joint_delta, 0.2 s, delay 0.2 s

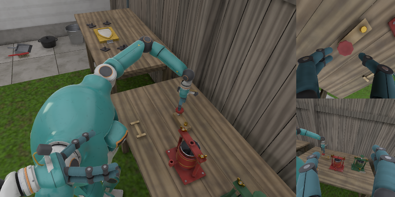R joints 26 76 90 143 -54 83 -63, 185 -252 1336, 77 63 -10, 64 -74 21, 126, tips 0 -75 146, 12 74 147, -12 74 147. L joints 87 85 -90 96 -82 69 -76, 461 408 886, 0 0 -100, -24 -97 0, 65, tips 0 42 146, 12 -40 147, -12 -41 146. Torso joints 469. Base. Camera 321 -510 1794, -6 72 -70, 99 13 5

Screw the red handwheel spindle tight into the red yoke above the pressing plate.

L491496498500493489502499t500501500i500501500m500500500 B500500500
